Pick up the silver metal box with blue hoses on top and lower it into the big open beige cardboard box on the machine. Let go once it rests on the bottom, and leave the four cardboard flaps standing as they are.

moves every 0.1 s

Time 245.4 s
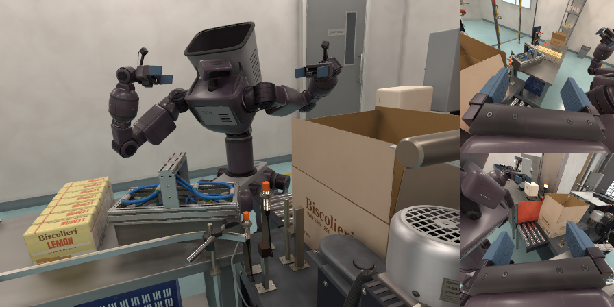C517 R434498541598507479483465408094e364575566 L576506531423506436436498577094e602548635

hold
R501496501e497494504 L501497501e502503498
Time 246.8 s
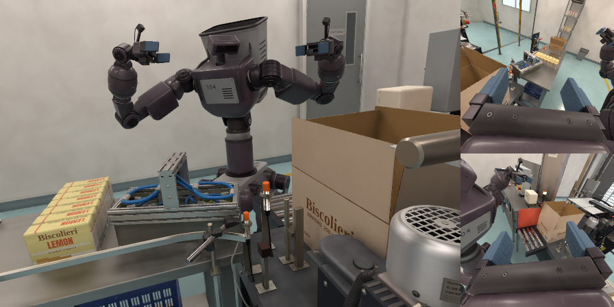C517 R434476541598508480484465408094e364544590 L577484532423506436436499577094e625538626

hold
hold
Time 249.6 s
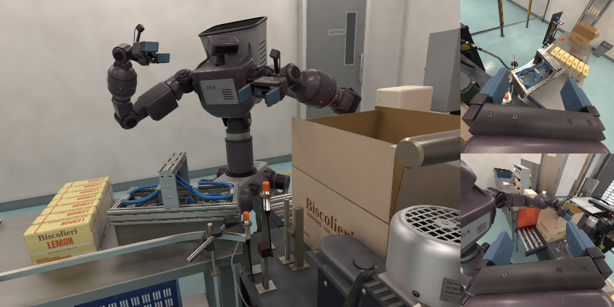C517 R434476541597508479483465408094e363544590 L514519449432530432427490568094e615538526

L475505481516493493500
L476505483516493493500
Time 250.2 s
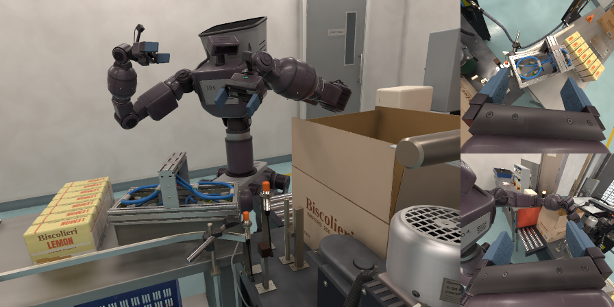C517 R434476541597508479483465408094e363544590 L501523439450560438416483551094e595529504

L479509489515493493500
L479509489515493492500
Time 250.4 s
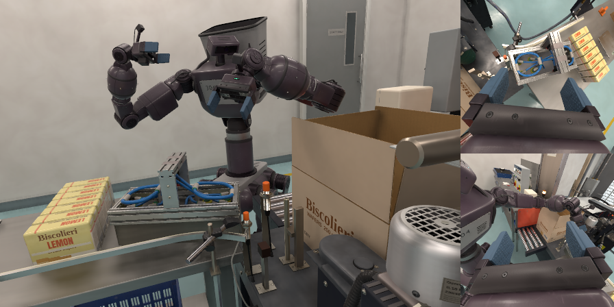C517 R434476541597508479483465408094e363544590 L495526436458571444411482543094e587528498

L479509489516493492500
L479509489515493493500
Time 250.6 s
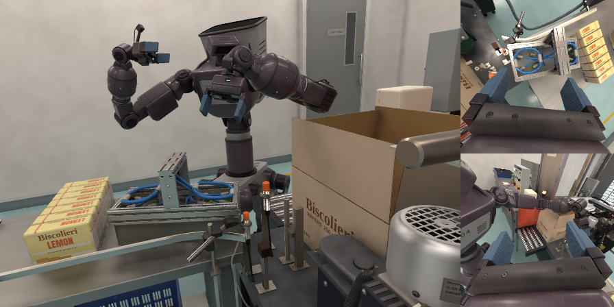C517 R434476541597508479483465408094e363544590 L491528433466580451408483536094e578527493

L479510490515493493500
L478511490515493493500
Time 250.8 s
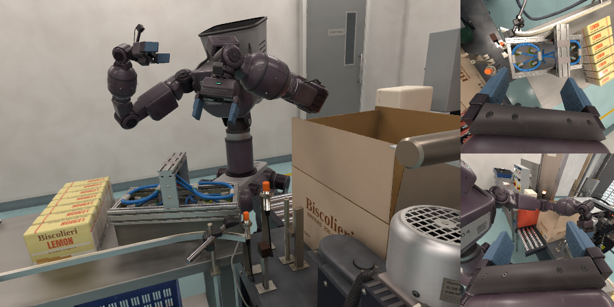C517 R434476541597508479483465408094e363544590 L486530431473587459406485529094e569526490

L477511490515493492500
L477512490515493492500
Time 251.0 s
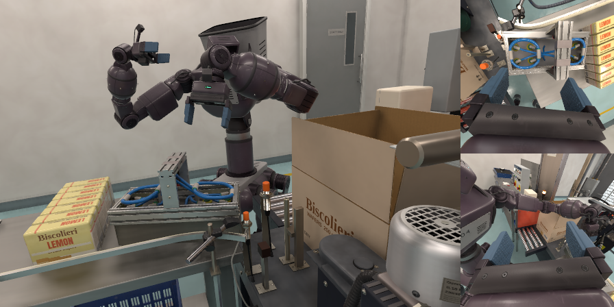C517 R434476541597508479483465408094e363544590 L481533429480593468403487523094e560524487

L476512490515493493500
L474513490515493493500
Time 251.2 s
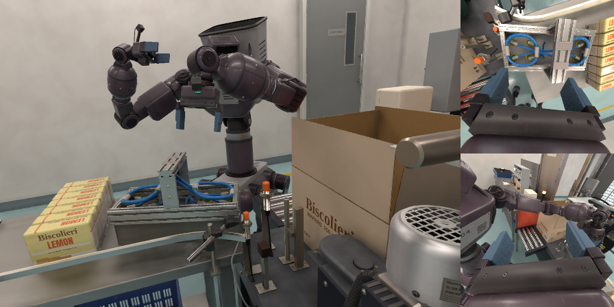C517 R434476541597508479483465408094e363544590 L476536427487597478402490516094e550523485

L472514489515493493500
L472514489513494493500
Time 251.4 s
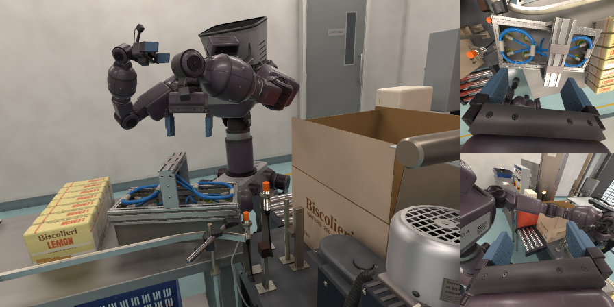C517 R434476541597508479483465408094e363544590 L470539424493599489401494510094e538520484

L474513489511495494500
L478510491508496495500
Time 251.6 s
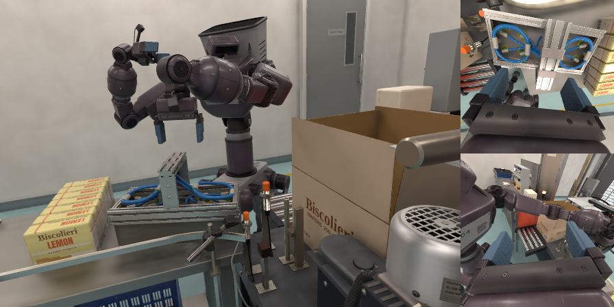C517 R434476541597508479483465408094e363544590 L464541422498600497400498506094e526516485

L483508493505497497500
L490505495502498499500
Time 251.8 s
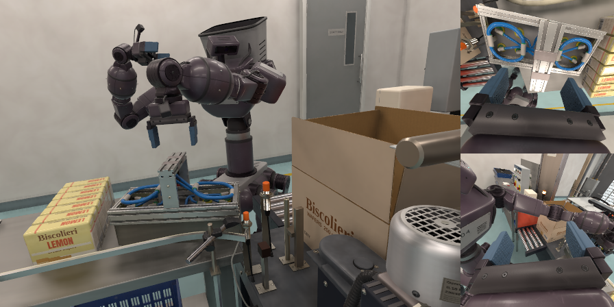C517 R434476541597508479483465408094e363544590 L461543421500600500400500504094e517513486

L496503497
L500501499500500500500
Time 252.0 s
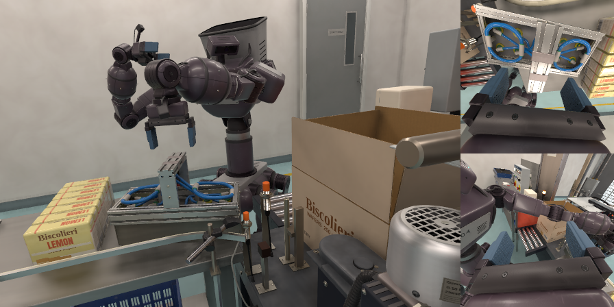C517 R434476541597508479483465408094e363544590 L460543421500600500400500504094e514512487

hold
L500500500
L499504500
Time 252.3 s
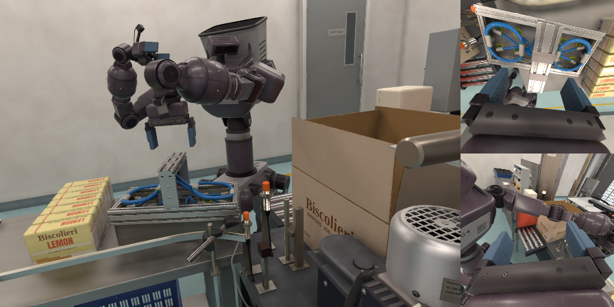C517 R434476541597508479483465408094e363544590 L460543421500600500400500504094e514512487

L498510499
L497518499500499500500
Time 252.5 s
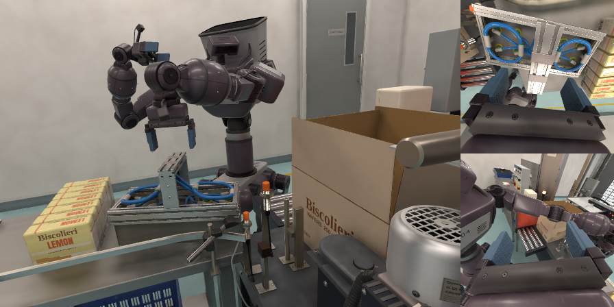C517 R434476541597508479483465408094e363544590 L460545421500600500400500504094e514512487

L497524498
L498528499
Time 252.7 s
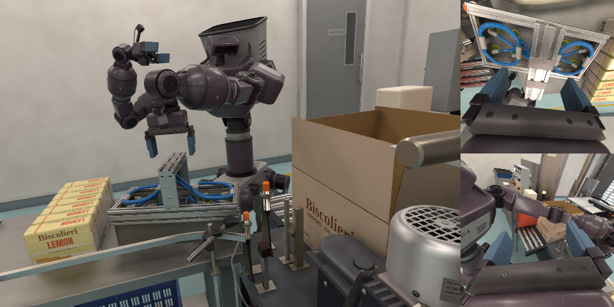C517 R434476541597508479483465408094e363544590 L459550420500600500400500503094e513514488

L499528499
L500527500
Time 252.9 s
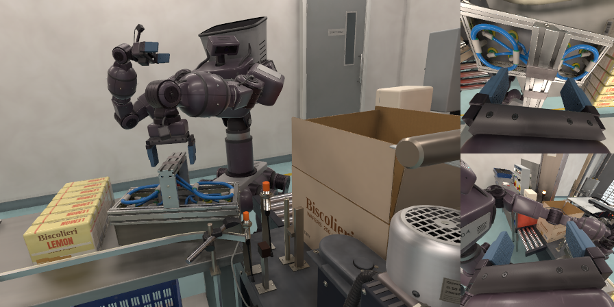C517 R434476541597508479483465408094e363544590 L459555420500600500400500503094e512517488

L500524500
L500520500
